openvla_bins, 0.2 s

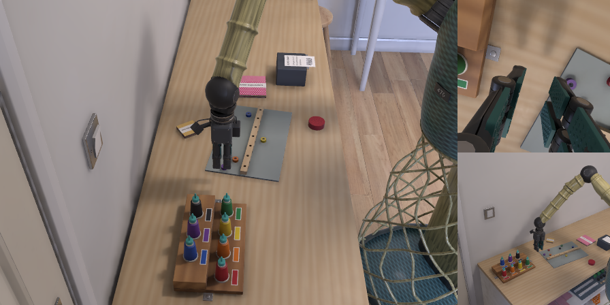R -18 17 1442, -1 75 67, 6 -66 75, 30. Base. Camera 1080, 0 -75 -67

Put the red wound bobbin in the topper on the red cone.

124 112 160 128 128 128 68 128 128 128
